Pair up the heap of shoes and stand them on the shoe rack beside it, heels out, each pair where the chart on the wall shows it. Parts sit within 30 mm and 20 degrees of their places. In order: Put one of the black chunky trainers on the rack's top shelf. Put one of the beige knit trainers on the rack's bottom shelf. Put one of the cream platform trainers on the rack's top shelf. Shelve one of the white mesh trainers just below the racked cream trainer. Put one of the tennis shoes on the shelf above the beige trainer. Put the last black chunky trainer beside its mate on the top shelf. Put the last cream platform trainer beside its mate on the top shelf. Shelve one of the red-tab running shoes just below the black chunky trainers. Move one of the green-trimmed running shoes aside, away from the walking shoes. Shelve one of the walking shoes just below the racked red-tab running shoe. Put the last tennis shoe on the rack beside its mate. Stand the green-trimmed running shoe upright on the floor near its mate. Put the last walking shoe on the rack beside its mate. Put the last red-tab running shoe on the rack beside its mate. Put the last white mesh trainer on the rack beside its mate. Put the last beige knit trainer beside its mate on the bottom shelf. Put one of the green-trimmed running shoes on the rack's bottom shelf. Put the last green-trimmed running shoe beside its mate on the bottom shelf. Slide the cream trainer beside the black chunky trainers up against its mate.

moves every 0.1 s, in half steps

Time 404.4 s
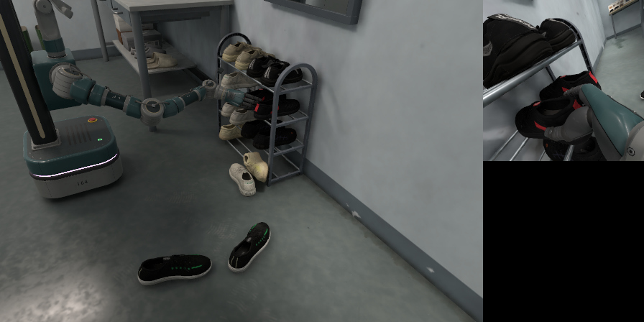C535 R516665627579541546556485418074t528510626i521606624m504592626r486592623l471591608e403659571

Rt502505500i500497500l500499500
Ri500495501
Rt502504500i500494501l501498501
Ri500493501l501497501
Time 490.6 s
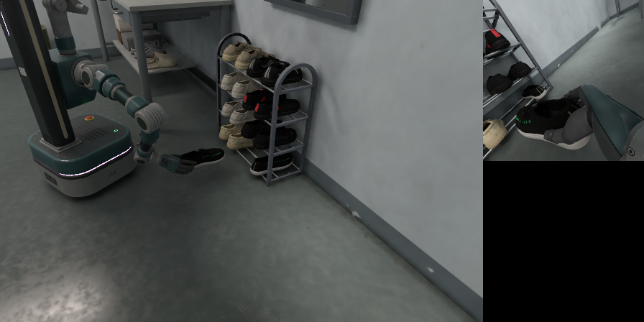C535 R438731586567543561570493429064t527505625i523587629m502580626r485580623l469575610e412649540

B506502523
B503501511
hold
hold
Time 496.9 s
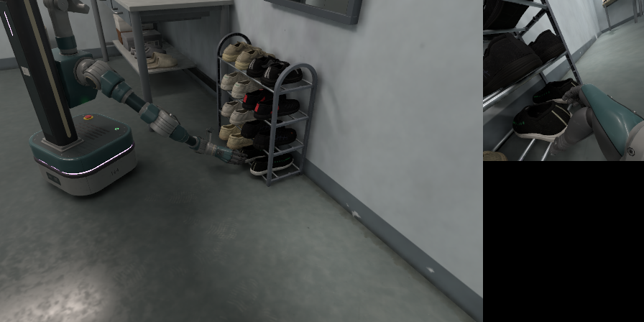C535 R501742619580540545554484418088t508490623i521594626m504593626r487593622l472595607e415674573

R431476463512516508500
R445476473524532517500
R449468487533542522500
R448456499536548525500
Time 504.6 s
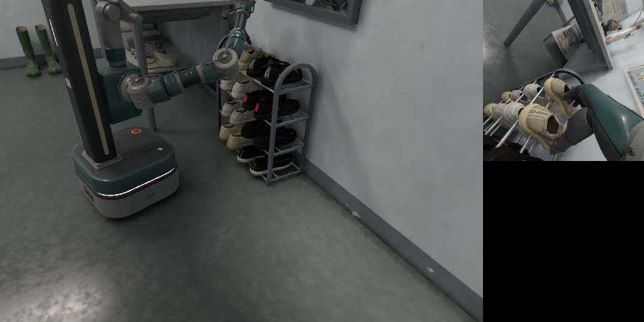C535 R501600652529594518448500585088t508490623i521594626m504593626r487593622l472595607e485602564

hold
hold
hold
R508526504504500502500
R516554507507502505500
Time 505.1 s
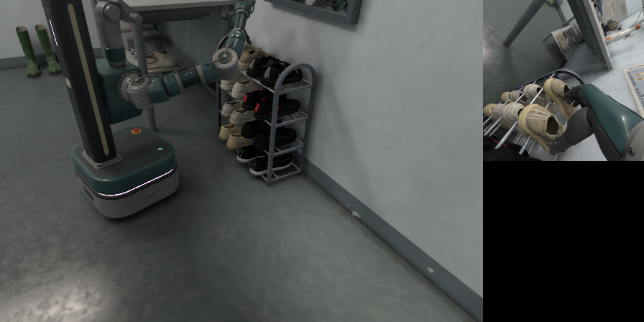C535 R501601653529594519448499585088t508490623i521594626m504593626r487593622l472595607e485603563

R521564506505502503500
R515548506504500502500
R509536505
R507530505501500502500
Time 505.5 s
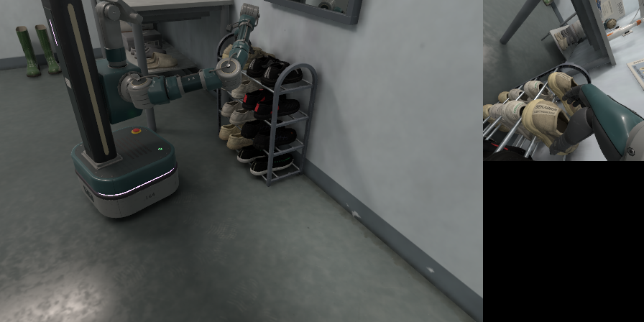C535 R505613654527594522448495586088t508490623i521594626m504593626r487593622l472595607e488611561

R507526505e502512493
R507524505
R505522503
R505524503
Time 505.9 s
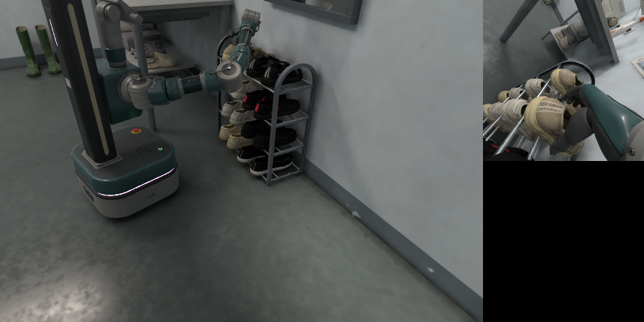C535 R507618655527594522448495586088t508490623i521594626m504593626r487593622l472595607e488614560

R507524505
R505522506
hold
R498504501
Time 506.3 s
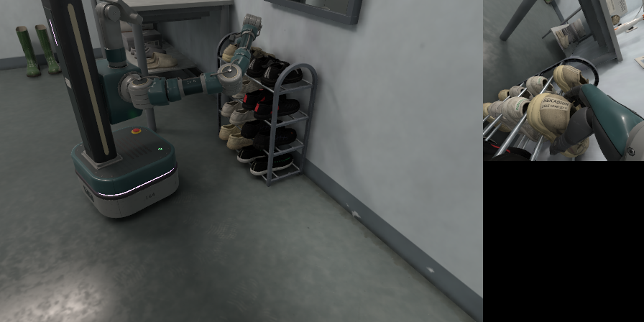C535 R508622656527594522449495586088t508490623i521594626m504593626r487593622l472595607e489616560

hold
hold
Rt502509501i500493500m500493499r500493500l500495502
Rt503520502i500481501m500484500r500482500l496493503
Rt505529502i500482500l496492503
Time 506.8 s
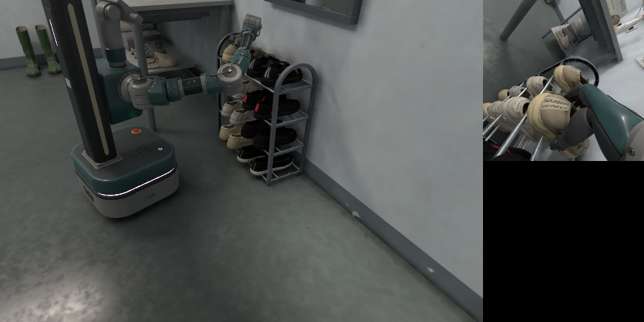C535 R508623656527594522449495586070t510500625i521585626m504586625r487585622l471590609e489616560

Rt504526499i500484499m500487500r500486500
Rt505530498i500482498m500487500r500487499
Rt507538496i500482497m500487499r500486498
Rt508539495i501482497m500487498
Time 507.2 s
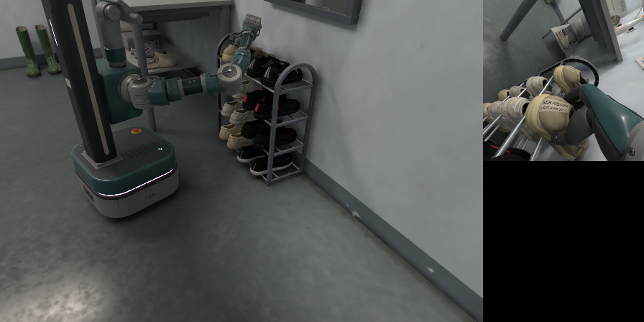C535 R508622656527594522448495585058t512505625i521580626m504578627r487576623l468586611e488616560

Rt508540495i501482497r501488498
Rt506540495
Rr501489498
hold
hold
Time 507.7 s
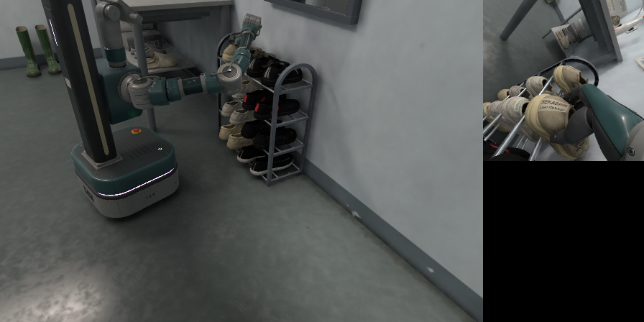C535 R508622656527594522448495585058t514505626i523580626m504578627r487575623l468586611e488616560

R496494501500502500500
R495486504
R490484510501504502500
R487484516
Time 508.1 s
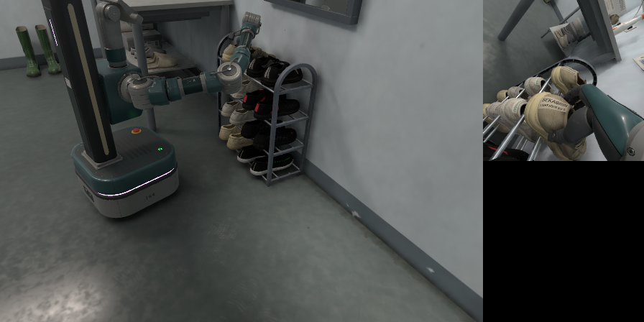C535 R507620658527594522450494586058t519505626i523580626m504577627r487573623l468586611e488615561

R484490518502504499500
R484494518
R484500515
R486504514500502500500
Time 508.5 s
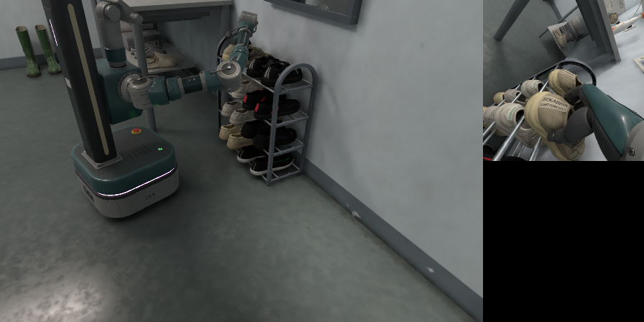C535 R504620661527594521451494587058t520505626i523580626m504576627r487572623l468586611e488614564

R490510510
R494512505t499540495
R497508503
R498508501
